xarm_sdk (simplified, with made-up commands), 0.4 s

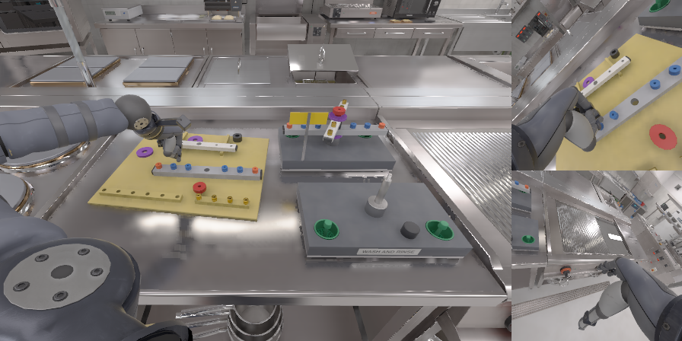R 458 -329 350, 0 0 -100, 100 0 0, 96, tips 15 -12 123, 21 106 124, 4 106 125, -13 107 122, -28 104 102. L 401 612 65, 0 0 -100, -84 -54 0, 0, tips 21 -44 80, 17 -47 124, 6 -44 75, -10 -40 66, -23 -38 59. Base. Head 41 39. Camera 115 56 499, 58 51 -64, 66 -75 0
right.set_servo_cartesian([458.3, -328.8, 350.5, 180.0, 0.0, 90.0])
right.set_gripper_position(850)
right.move_thumb(14.9, -12.0, 123.1)
right.move_index(21.1, 105.6, 124.2)
right.move_middle(3.9, 106.3, 125.3)
right.move_ring(-12.6, 106.7, 121.6)
right.move_little(-28.1, 104.4, 102.2)
left.set_servo_cartesian([401.0, 612.5, 65.0, -180.0, 0.0, -57.3])
left.set_gripper_position(0)
left.move_thumb(21.2, -43.8, 80.3)
left.move_index(17.4, -46.7, 124.2)
left.move_middle(5.9, -43.7, 74.6)
left.move_ring(-10.0, -39.8, 65.9)
left.move_little(-22.6, -38.4, 59.4)
base.move(0.0, 0.0, 0.0)
head.move(41.4, 39.5)

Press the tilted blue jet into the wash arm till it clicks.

right.set_servo_cartesian([457.9, -328.5, 350.4, 180.0, 0.0, 90.0])
left.set_servo_cartesian([399.8, 605.1, 33.9, -180.0, -0.1, -57.3])
left.move_thumb(21.6, -44.3, 80.6)
left.move_index(17.0, -47.5, 124.6)
left.move_middle(5.8, -43.4, 74.8)
left.move_ring(-10.0, -39.5, 66.5)
left.move_little(-22.6, -38.4, 59.3)
